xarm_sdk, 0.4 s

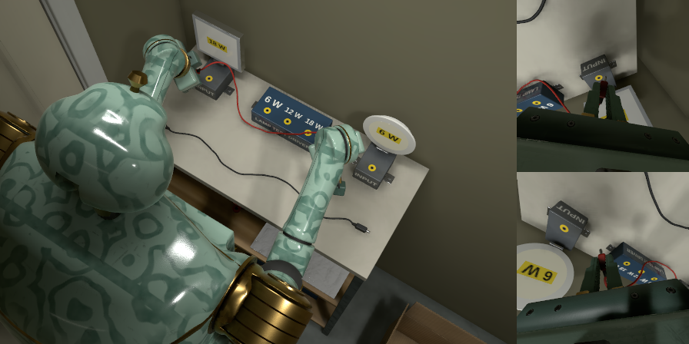R 501 -143 988, 41 10 -91, -69 69 -23, 12. L 504 262 986, 46 7 -89, 49 82 31, 12. Base. Camera -103 -314 2166, 36 23 -91, 54 -84 0
right.set_servo_cartesian([500.7, -143.0, 988.4, -165.5, 20.4, -129.9])
right.set_gripper_position(90)
left.set_servo_cartesian([503.8, 262.4, 985.6, 160.6, 19.8, 142.3])
left.set_gripper_position(91)
base.move(0.0, 0.0, 0.0)

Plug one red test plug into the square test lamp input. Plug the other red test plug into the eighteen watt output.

right.set_servo_cartesian([509.2, -105.8, 987.3, -168.0, 34.2, -138.7])
right.set_gripper_position(0)
left.set_servo_cartesian([513.1, 259.1, 984.0, 163.6, 33.7, 153.7])
left.set_gripper_position(2)
base.move(0.2, 0.0, 0.0)
